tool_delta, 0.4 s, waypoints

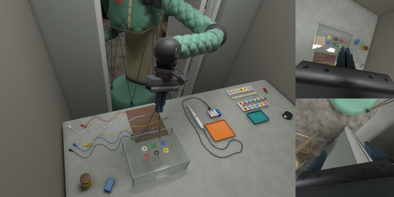R -343 1005 1345, 4 99 -16, 97 -8 -22, 110. L 75 529 454, -5 90 -44, -91 -22 -35, 2. Camera 1678, 5 72 69, 100 -6 0

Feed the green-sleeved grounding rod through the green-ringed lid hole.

R500500500500500500500 L500500500500500500504
